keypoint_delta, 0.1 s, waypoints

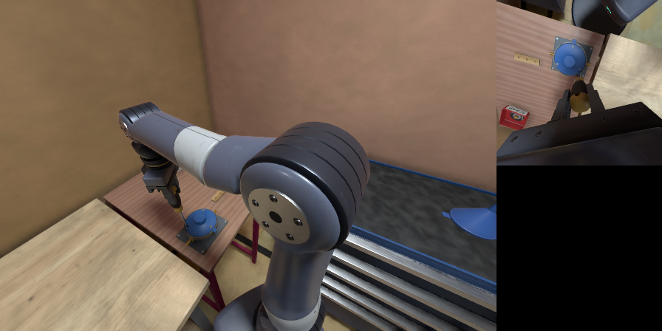R -212 382 329, 0 100 1, 4 1 -100, 31. Base. Camera 612, 0 64 77, 100 0 0

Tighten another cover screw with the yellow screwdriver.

R500496500480500484520500516 B500500500
